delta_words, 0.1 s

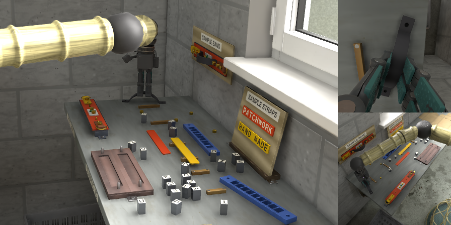R -72 566 1927, -1 100 -1, 2 1 100, 21. Camera 612, 1 32 95, 100 -4 0

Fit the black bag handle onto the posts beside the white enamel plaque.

R up 9 near 1 tipaway 0 close 5
